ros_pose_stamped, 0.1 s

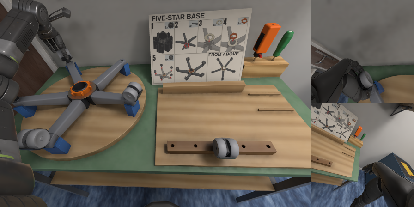R 327 -360 255, 0 0 -100, 100 0 0, 96, tips 15 -12 123, 21 106 124, 4 106 125, -13 107 122, -28 104 102. L 568 691 139, 0 0 -100, -59 -81 0, 55, tips 15 -11 125, 21 -80 126, 4 -81 126, -13 -81 122, -27 -76 109. Base. Head 22 39. Camera 159 33 433, 60 29 -74, 37 -93 -6
right_pose: {position: {x: 0.3274, y: -0.3598, z: 0.2547}, orientation: {x: 0.708, y: 0.707, z: 0.001, w: 0.002}}
right_gripper: {position: 0.0960}
right_thumb: {thumb_x: 0.0150, thumb_y: -0.0120, thumb_z: 0.1231}
right_index: {index_x: 0.0211, index_y: 0.1057, index_z: 0.1242}
right_middle: {middle_x: 0.0040, middle_y: 0.1063, middle_z: 0.1253}
right_ring: {ring_x: -0.0125, ring_y: 0.1067, ring_z: 0.1216}
right_little: {little_x: -0.0281, little_y: 0.1044, little_z: 0.1022}
left_pose: {position: {x: 0.5680, y: 0.6906, z: 0.1390}, orientation: {x: 0.951, y: -0.311, z: 0.003, w: 0.000}}
left_gripper: {position: 0.0549}
left_thumb: {thumb_x: 0.0150, thumb_y: -0.0107, thumb_z: 0.1247}
left_index: {index_x: 0.0208, index_y: -0.0803, index_z: 0.1257}
left_middle: {middle_x: 0.0042, middle_y: -0.0810, middle_z: 0.1258}
left_ring: {ring_x: -0.0131, ring_y: -0.0808, ring_z: 0.1218}
left_little: {little_x: -0.0274, little_y: -0.0761, little_z: 0.1094}
base: {forward: 0.0000, left: 0.0000, turn_left: 0.000}
head: {pan: 0.380, tilt: 0.676}

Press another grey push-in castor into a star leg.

right_pose: {position: {x: 0.3276, y: -0.3599, z: 0.2545}, orientation: {x: 0.708, y: 0.707, z: 0.002, w: 0.001}}
left_pose: {position: {x: 0.5680, y: 0.6906, z: 0.1386}, orientation: {x: 0.951, y: -0.310, z: 0.002, w: 0.001}}
left_gripper: {position: 0.0708}
left_thumb: {thumb_x: 0.0151, thumb_y: -0.0037, thumb_z: 0.1237}
left_index: {index_x: 0.0208, index_y: -0.0881, index_z: 0.1257}
left_middle: {middle_x: 0.0042, middle_y: -0.0887, middle_z: 0.1258}
left_ring: {ring_x: -0.0126, ring_y: -0.0885, ring_z: 0.1218}
left_little: {little_x: -0.0264, little_y: -0.0864, little_z: 0.1093}
